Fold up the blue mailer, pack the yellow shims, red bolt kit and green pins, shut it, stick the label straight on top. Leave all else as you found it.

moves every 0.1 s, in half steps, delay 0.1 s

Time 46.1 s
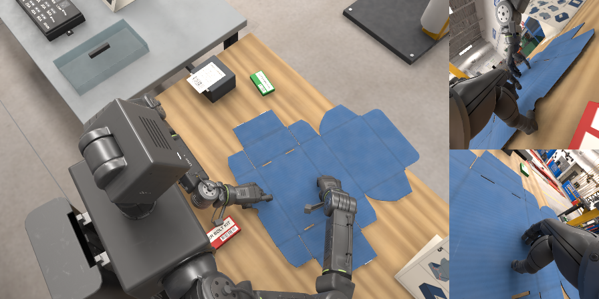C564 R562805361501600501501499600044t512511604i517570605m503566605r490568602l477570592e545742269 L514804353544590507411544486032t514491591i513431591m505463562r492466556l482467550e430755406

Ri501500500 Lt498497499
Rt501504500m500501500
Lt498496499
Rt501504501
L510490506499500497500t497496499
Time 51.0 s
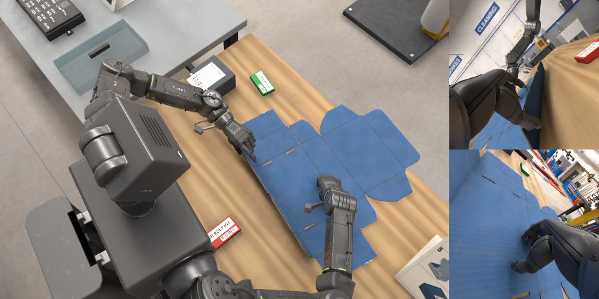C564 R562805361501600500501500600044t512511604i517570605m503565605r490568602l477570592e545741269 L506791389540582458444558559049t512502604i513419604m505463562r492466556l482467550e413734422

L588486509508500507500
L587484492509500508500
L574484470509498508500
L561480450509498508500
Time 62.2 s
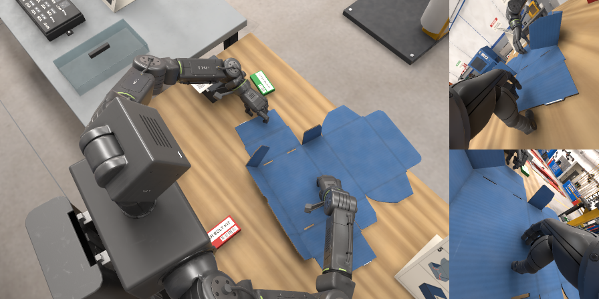C564 R562805361501600500501500600045t511510604i518570605m503565605r490568602l477570592e545741269 L515806429522596480428529563031t512490591i513431591m505463562r492466556l482467550e435734424

L511506481t501500500
Rt501504500
hold
hold
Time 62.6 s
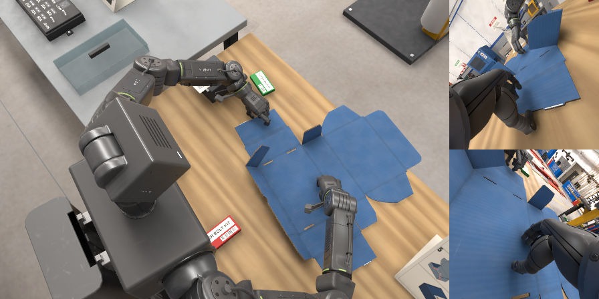C564 R562805361501600501501499600045t511510604i518570605m503566605r490568602l477570592e545741269 L516807427521596481427528563031t512490591i513431591m505463562r492466556l482467550e436734424

Rt502503501 L505492491
L506476490t502499500
L509464489t503499500
L511458486
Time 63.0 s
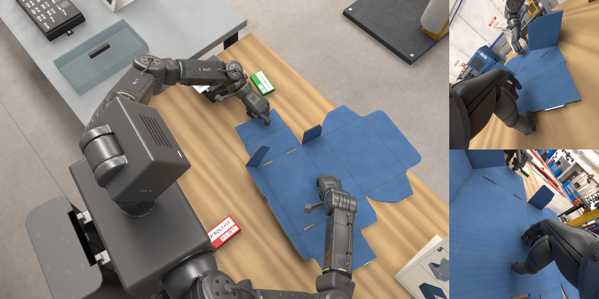C564 R562805361501600501501499600045t511509604i518569605m503565605r490568602l477570592e545741269 L516805427521596481428528563032t511492591i513431591m505463562r492466556l482467550e435733425

Rt502505500 L512456479
Rt502506500 L515458476t504497499
Ri500501500 L517462473t504496498
L519466469t504495498
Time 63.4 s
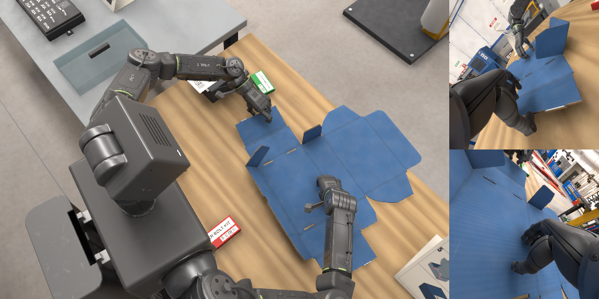C564 R562805361501600501501499600045t511509604i518569605m503565605r490568602l477570592e545741269 L517798425521596481428528563033t511493592i513431591m505463562r492466556l482467550e432729427

Rt502505500i500501500 L522468464
Rt502504501i500502501 L521474461
L517486468
Lt503498499
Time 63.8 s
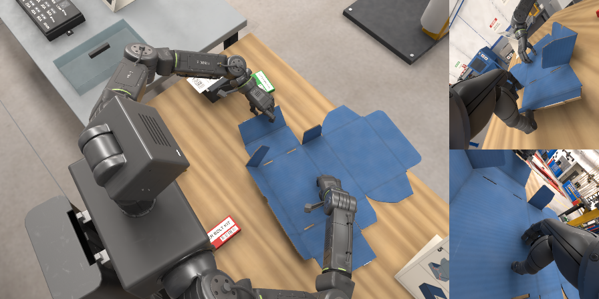C564 R562805361501600501501499600045t511509604i518569605m503565605r490568602l477570592e545741269 L519792421521596482428528563030t513489590i513431591m505463562r492466556l482467550e431726429

hold
Rt502505500i500501500
Rt502506500i500499500 L506508494t502501500
Lt502502500
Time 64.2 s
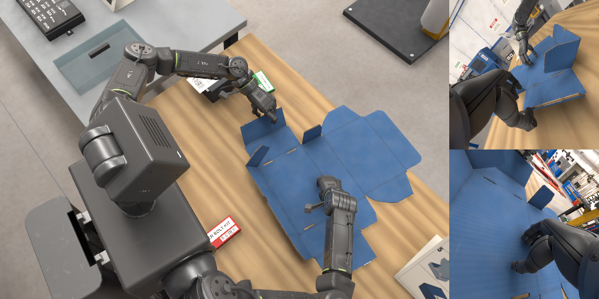C564 R562805361501600501501499600045t511510604i518570605m503566605r490568602l477570592e545741269 L520790420521596481428528563027t514487590i513431591m505463562r492466556l482467550e431726429

L497518510t501503500
Rt502505500i500501500 L478538540t501503500
L470566557t501503500
L475590548t501502500
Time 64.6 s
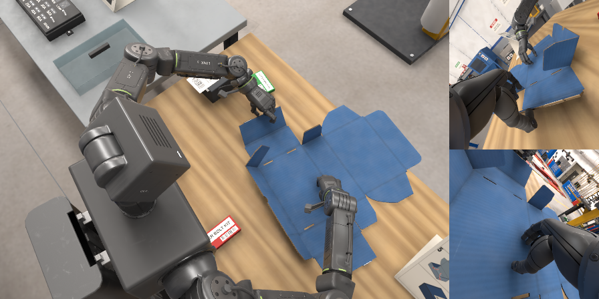C564 R562805361501600501501499600045t511510604i518570605m503566605r490568602l477570592e545741269 L519792422521596481428528563029t514489590i513431591m505463562r492466556l482467550e431727429

Rt502504500 L490584520499500497500t499501500
L509554485495500492500
L520508463492500490500
L523468458489498487500t499500500
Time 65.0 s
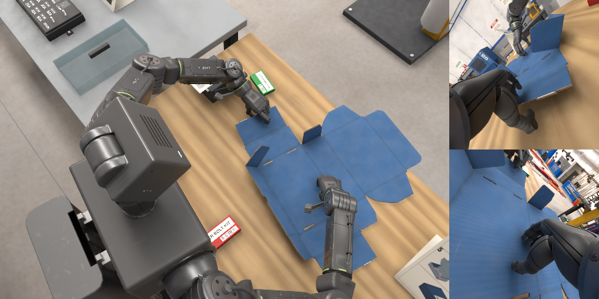C564 R562805361501600501501499600045t511510604i518570605m503566605r490568602l477570592e545741269 L516805427523595479429531563031t514490591i513431591m505463562r492466556l482467550e435734424

L522440460489498487500
Rt501504501 L522426460490500489500
L528422454492500493500
L532426447494500494500
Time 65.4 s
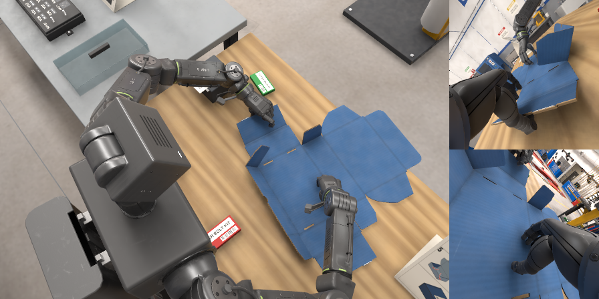C564 R562805361501600501501499600045t511510604i518570605m503566605r490568602l477570592e545741269 L520797420530592474431540560031t513490591i513431591m505463562r492466556l482467550e432733425

L537432438
Rt502505500 L539438432498500499500t500499500
Rt502506500 L543448425502500504500
L546456420505500508500
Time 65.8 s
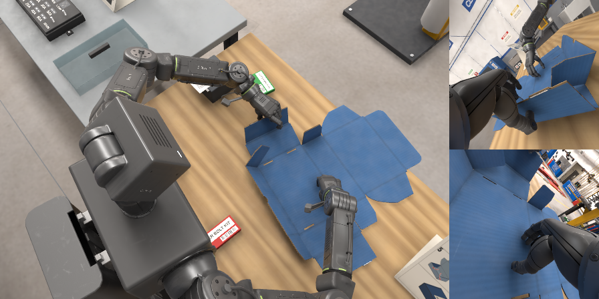C564 R562805361501600500501500600045t511510604i518569605m503565605r490568602l477570592e545741269 L525785410532591472431542559032t512492591i513431591m505463562r492466556l482467550e430728428

L551466416506500509500t501497499
Rt502505500 L552476415506500509500
L553486413506500509500t501496499
Rt502504501 L550494413t501498499m500501500
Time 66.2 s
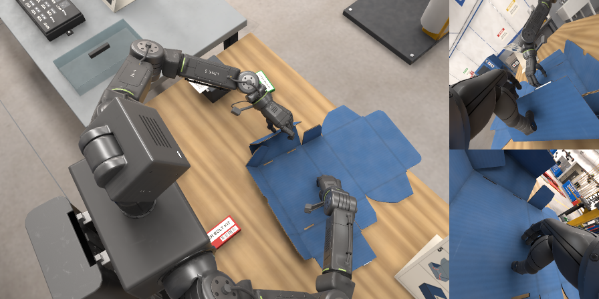C564 R562805361501600501501499600045t511510604i518570605m503566605r490568602l477570592e545741269 L533778397528593476430537561031t513490591i513431591m505463563r492466556l482467550e437724430

L545506422498500499500
L536526437488500486500
L523532458484500481500
Rt501506500 L512526479486500484500t500501500
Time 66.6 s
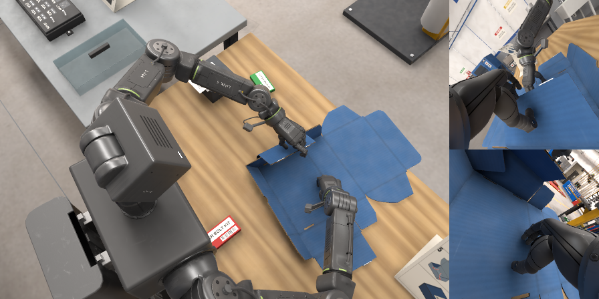C564 R562805361501600500501500600045t511510604i518570605m503566605r490568602l477570592e545741269 L540779383527593475430537561028t514488590i513431591m505464563r492466556l482467550e446725428

Ri500499500 Lt499502500
Lt499503500
hold
Lt500504500
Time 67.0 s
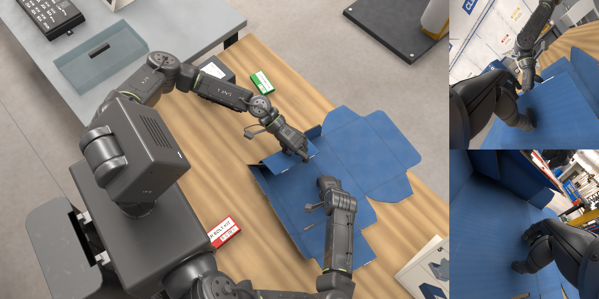C564 R562805361501600501501499600045t511510604i518570605m503566605r490568602l477570592e545741269 L542781380533589470433545559028t513488590i513431591m505464563r492466556l482467550e445731425

Ri500500501 L501502505502500501500t500504500
Rt502505500 L492484521506500509500
L481462542516500517500t500503500
L468452567520500521500
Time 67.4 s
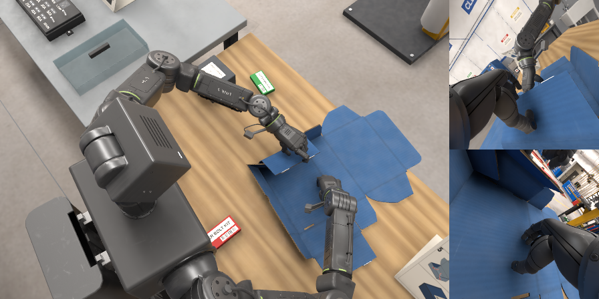C564 R562805361501600501501499600045t511510604i518570605m503566605r490568602l477570592e545741269 L541780381532590471432543559031t513490591i513431591m505464563r492466556l482467550e445730425

L459458583519500523500
L459450578513498517500t500499500
L464434563509498512500
L472432535509492512500
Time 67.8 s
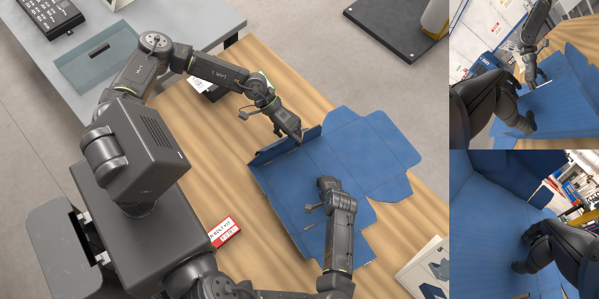C564 R562805361500600501501499600045t511510604i518570605m503566605r490568602l477570592e545741269 L535773393522596481428529563032t513492591i513431591m505464562r492466556l482467550e441717432

Rt501504501i500501500 L480442506513484517500
L488462493511484516500
hold
hold
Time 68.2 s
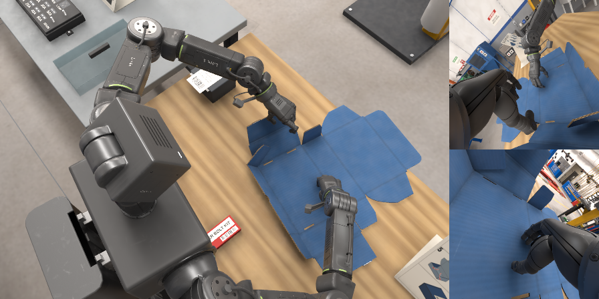C564 R562805361500600501501499600045t511510604i518570605m503566605r490568602l477570592e545741269 L530763397515598489421519559031t512491591i513431591m505464562r492466556l482467550e437708434

Rt501505500
Ri499500500
Rt501506500
hold
Rt502505500
hold
Ri500501500
hold
Rt502504501 L503502499
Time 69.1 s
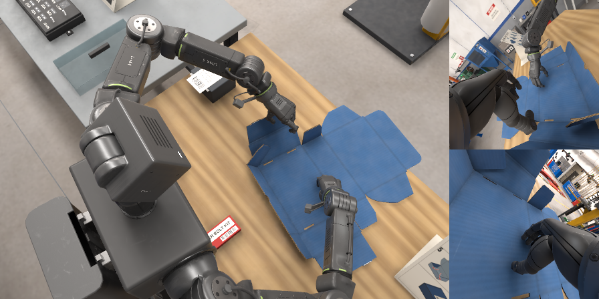C564 R562805361501600501501499600045t511510604i518570605m503566605r490568602l477570592e545741269 L530762396514599490420517558031t512491591i513431591m505464562r492466556l482467550e437707435

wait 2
Li500499501
Lt501505505i500491503m500498507r500500503
Lt502517509i501477504m498484525r499496520l501502508
Lt501528506i504466500m498451534r497470539l498488530
Lt499534495i505469495m498431521r497435533l494455536
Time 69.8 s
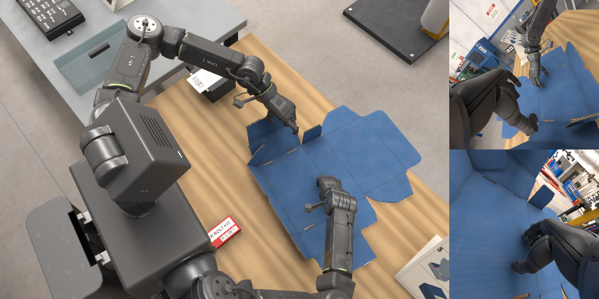C564 R562805361501600500501500600045t511510604i518570605m503566605r490568602l477570592e545741269 L530762396514599490420517558051t514500598i513416596m504457579r491466567l483469555e437707435

Lt499526489m500444505r498432515l491430514
Lt499514490i502492496m501470494r501453496l493438491
Lm501488495
Lm500494497r501490494l500490489
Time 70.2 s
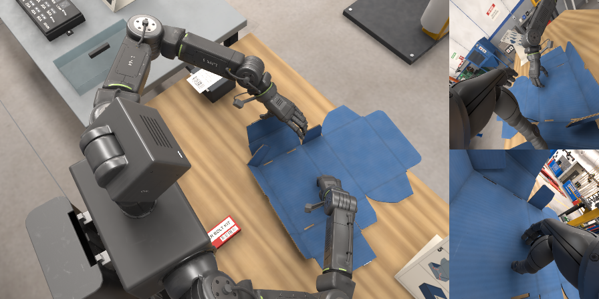C564 R562805361501600500501500600045t511510604i518570605m503566605r490568602l477570592e545741269 L530762396514599490420517558081t513531590i518390590m503394593r489397592l474400576e437707435

R495512490t502506500i500500501 L510506492501498503500t500496504i500504503m500503503r500502503l503508507
R489476479507498500500t502507500 L525522471505496508500t500490508i500510508m500511508r500510508l503511510
R482442468513496501500i500499500 L536536452508494510500t500489509i500512509m500512509r500511509l502511510
R479422461518494501500t501497501i500497500m500501500 L535534446510494511500t500490507i500512508m500511508r500512508l500509506
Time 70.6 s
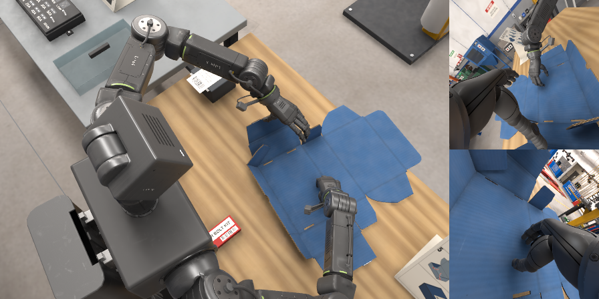C564 R561803360500600502500498600041t513515604i518570606m503567605r490568602l477570592e545741267 L533764394511599491419514557081t513525594i518396594m504397597r490399595l477407582e440707434

R473426456520492503500 L527530448508494510500i500512508m500511507r500512505l500510506
R476442459518494501500t500495500 L522522452508498507500t500495503i500511507m500512505r500513504l500509505e541548478
R483466474 L514516469t500495503i500512505m500512503r500512502
L507508485t500493503i500513502m500511500r500506500l500502501
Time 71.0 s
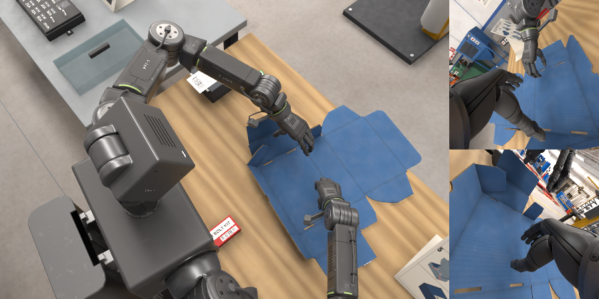C564 R557792353500599512497488599044t513511605i518568606m503568605r490568602l477570592e546738255 L537769386505600496417507555081t513517600i518410604m504411605r490413602l477418589e450710432

R497494498502498501500 Lt500491503m500505500r500504500l500501500
Lt500488503m500504500r500502500
Lt500494502i500501501
Lt500481503i500509501m500507500
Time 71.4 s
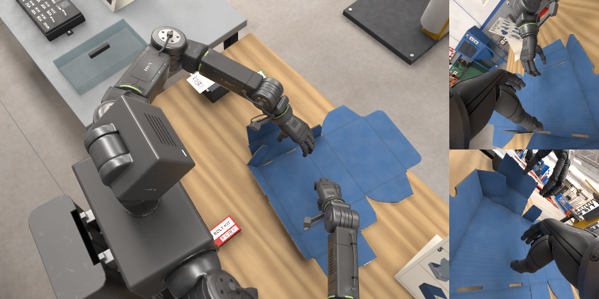C564 R557790353499599513496487599044t513511604i517568606m503568605r490568602l477570592e546737252 L538770385505600496417506555073t513506604i518421605m504419605r490419602l477420589e451714430

R496492495 L500500493t500497500i500501500m499500500e503514495
R488466481507498500500 L511510478502498504500t500489501i500505500m500502500e505580468
R479434466516494500500 L518524466506494506500t500507498i500494499m500497500e513628440
R471412452522492502500 L522534460506490509500t500504499e519644418
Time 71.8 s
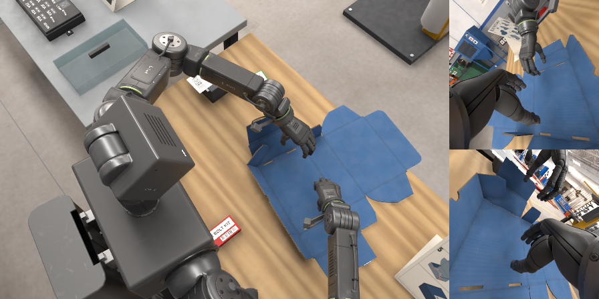C564 R556787351499599516495484599045t513511604i517568606m503568605r490568602l477570592e546736251 L539771383504600497417505556060t513496606i518425606m503422605r490420602l477419589e451718429

R458424435524490503500 L517544468506490509500e516618423
R442454414528488503500 L510552480e507582441
R431482397530488504500 L503560490
R425498389529488506500 L500562496
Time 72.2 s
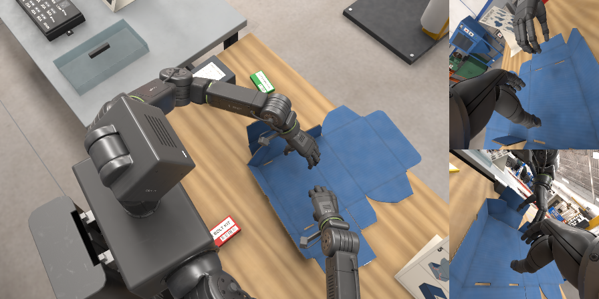C564 R549776340497595530490470595045t513511604i517568606m503568605r490568602l477570592e544730236 L542778378500600500414500552068t513501605i518420605m503420605r490420602l477419589e453738417

R422504385529488506500 L499562497
R424508386529488506500 L499562495
R442506414523492505500 L500562496
R467504450 L499564497
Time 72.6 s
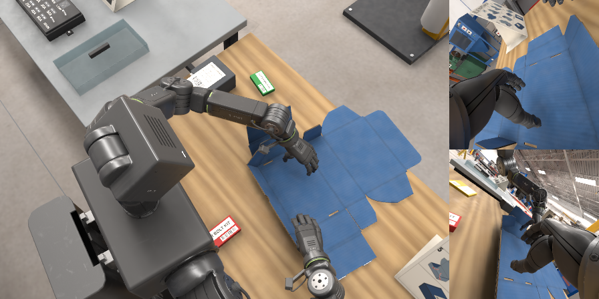C564 R536776321491589546484454587045t513511604i517568606m503568605r490568602l477570592e534721216 L542789377500600500414500552069t513501605i518420605m503420605r490420602l477419589e453743413

L499564497
L499564497
L499558497
L499548497
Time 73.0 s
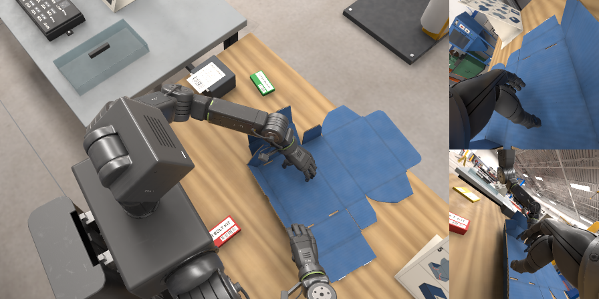C564 R533776317490587549484450585045t513511604i517568606m503568605r490568602l477570592e529720211 L543800377500600500414500552069t513501605i518420605m503420605r490420602l477419589e453747410

L498532499
hold
hold
Lm500500501
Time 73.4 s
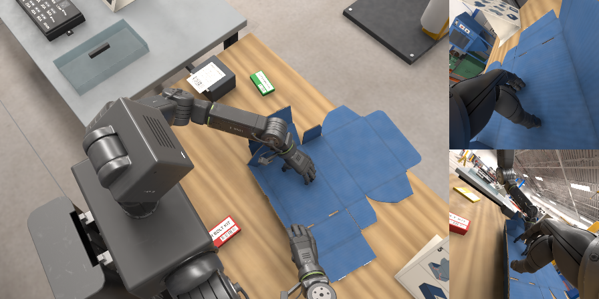C564 R533776317490587549484450585045t513511604i517568606m503568605r490568602l477570592e529719211 L543805377501600500414500552068t513501605i518420605m503420605r490420602l477419589e453749408

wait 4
R498498503
hold
Lm499499502
R499500502 Lt499499500
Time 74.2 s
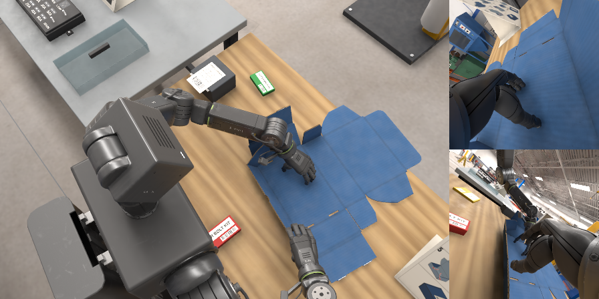C564 R533776317490587549484450585045t513511604i517568606m503568605r490568602l477570592e529720211 L543805377501600500414501552069t513501605i518420605m504421605r490420602l477419589e453749408

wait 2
L496510502
L496514502t501500500
L496520502m500498501
L496524502
L496526502
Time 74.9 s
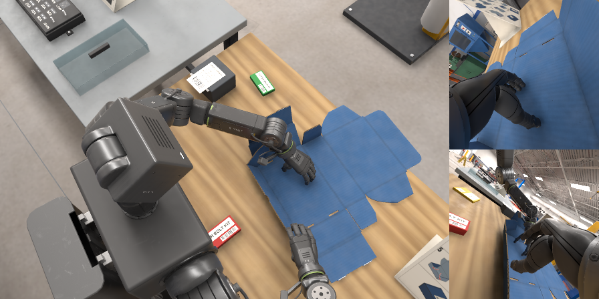C564 R533776318490587549484450585045t513511604i517568606m503568605r490568602l477570592e529720212 L543805377502600500414502552068t512501604i518420605m503421605r490420602l477419589e453749407

Lm499497501
hold
hold
Lm499496502
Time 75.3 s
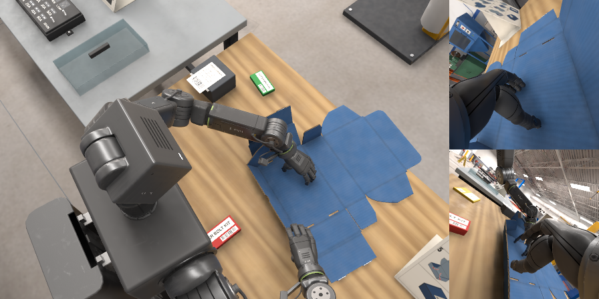C564 R533776317490587549484450585045t513511604i517568606m503568605r490568602l477570592e529720212 L543805376501600500414501552069t512502604i518420605m503422604r490420602l477419589e453749407

Rt500497501i500504501m500494498r500498499 Lt501498500m499495502
Rt500490501i498512501m501479487r500485494l501491500
Rt500483500i496518499m502471471r501471479l504472491
Rt500483498i496516497m502476464r502469460l506463472 Lm499494502
Rt500488498m501489471r502482463l504474461 Lt501497501
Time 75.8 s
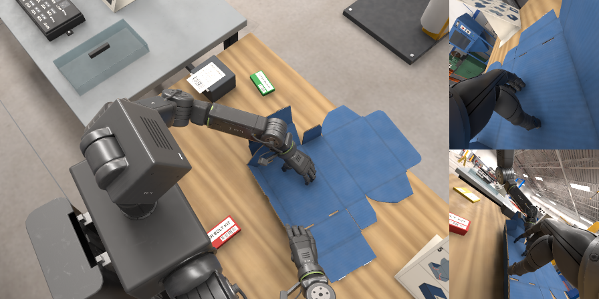C564 R533776317490587549484450585052t513498605i515583606m504543585r490546589l480550588e529720212 L543805376501600500414501552069t512502604i518420605m503422604r490420602l477419589e453749407

Rm501497485r501494477l501491468
Rm500499494l500500486 Lt502497501
Rr500500498l500501496 Lm499494502
Rm500500499r500500497l500500498 L496528502
R502508501503500499500t500503501i499496500r500500497l500500498 Lt502497501m499493503
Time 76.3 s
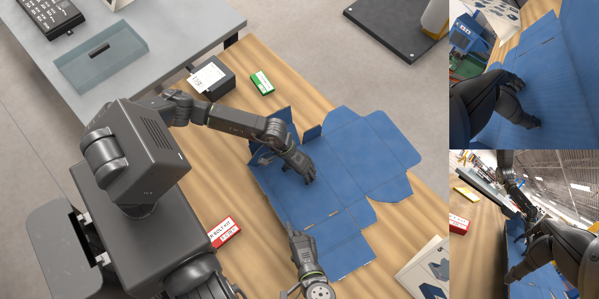C564 R533776317490587549484450585059t513490603i513585605m505536563r492534559l482533552e529720212 L543805376501600500414501552068t512502604i518420605m503421605r490420602l477419589e453749407

R503532499507498500500t500504501i499495499 L495530501
R504560498512498503500t500504501e468556506
R504582498512494503500t500505501 Lm499492502
R512586503511494502500t500507501i500498501
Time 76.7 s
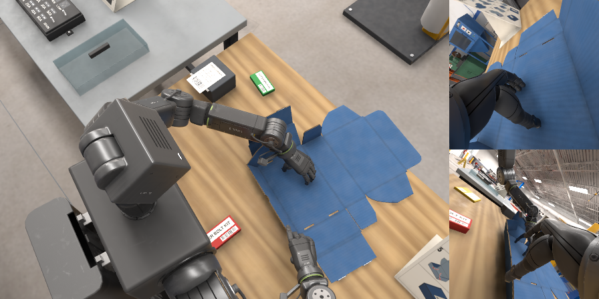C564 R533781317490585552483447583052t513493604i512579605m505537563r492534556l482533550e526725212 L543805376502600500414502552068t512501605i518420605m503422605r490420602l477419589e453749407

R536560517506494501500t500501500i500502501
R559528534t500502500i500498500 Lt503497500m499491501
R575500543t500508501i501490500m500500498r500500498l500500499
R577488547t500517502i501482500m500500497r500500497l501500498 Lm500491501
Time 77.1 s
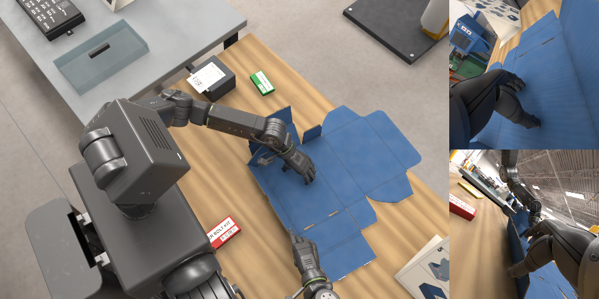C564 R537791319487582556481442579048t513497605i512580606m505537563r492534556l482533550e523736218 L543805376502600500414502552068t512501605i518420605m503421605r490420602l477419589e453749407

R574484552494502499500t500497499i500504499m500500499r500500499l501500500e545506549 L496530502
R566486561492502498500t499494498m500500501r500500501l500500501e549502553 Lt503496501
R551486571490502497500t498490497m500500502
R531484580489500495500t497494497 Lm499491501
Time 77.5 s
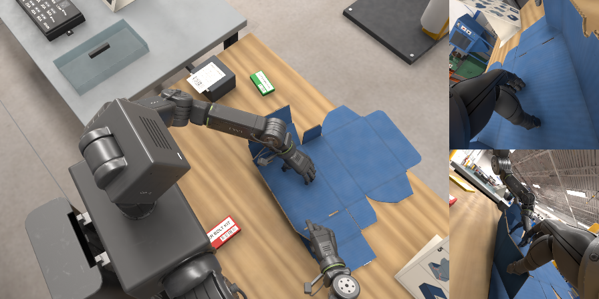C564 R549789327487583554481444581043t515500605i513576605m505537561r492534554l482533549e530738226 L543805377502600500414502552068t512501604i518420605m504421605r490420602l477419589e453749407

R505482580488500497500
R482480576488500497500 Lt503497501
R456482565489500498500t498502500
R438486551 Lm499490501
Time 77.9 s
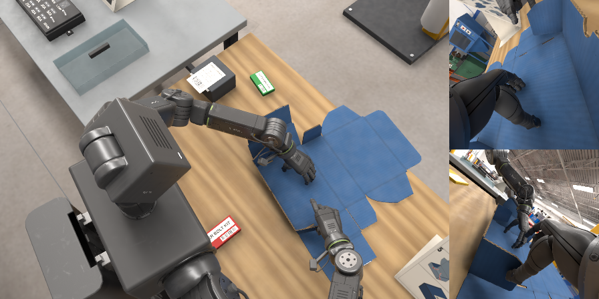C564 R552787340488587549480450584052t513493602i513581604m505537562r492534555l482533550e538738235 L543805377502600500414501552068t512501604i518420605m504421605r490420602l477419589e453749407

R424492536497500498500t499504501e523480512
R426498525t500504501
R450500514500500500500t501504501
Rt502503501
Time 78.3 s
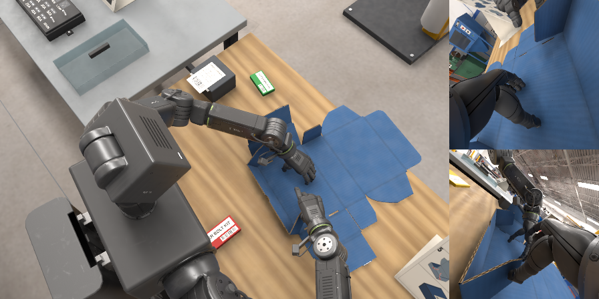C564 R540785347490588546479453586050t510496603i513581604m505537562r492534555l482533550e542735239 L543805377501600500414501552068t512501605i518420605m504421605r490420602l477419589e453749407

Lt503497500
Rt503502500 Lm499489501
hold
Rt503501500
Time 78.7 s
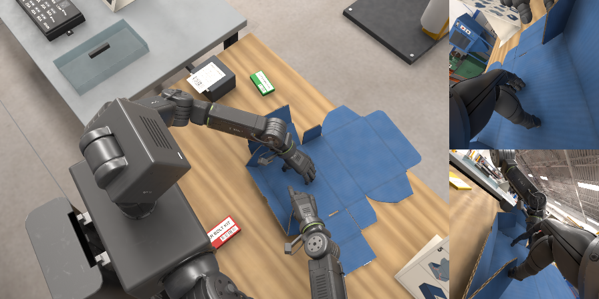C564 R537785348490588546479453586048t511498604i513581604m505537562r492534555l482533550e543734239 L543805377502600500414501552068t512501604i518420605m504421605r490420602l477419589e453749407

Lm498489501
hold
R505504503t501499500
R507506504
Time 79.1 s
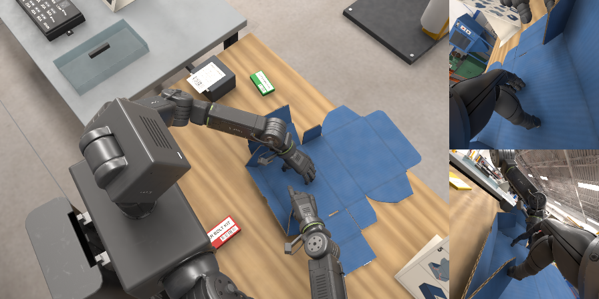C564 R537785348490588546479453586047t513499603i513581604m505537562r492534555l482533550e543734239 L543805377502600500414501552068t512501604i518420605m504420605r490420602l477419589e453749407

Lt504497501
hold
hold
hold
R518488490499504502500t500502498i500496495
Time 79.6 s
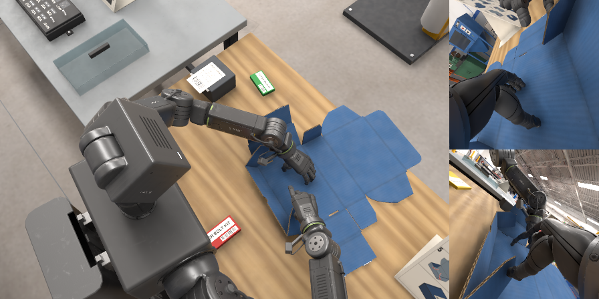C564 R537785348490588546479453586048t513498603i513581604m505537562r492534555l482533550e543735239 L543805377502600500414501552068t512501604i518420605m504420605r490420602l477419589e453749407

R529476475497508501500t499507493i500490488
R513470463497514501500t500512490i500490492
R484470457497516501500t500512498i500493501m500500499r500500499l501500499
R456472457497518501500t501519496i502485499m500500497r500500498l501500498e478478444
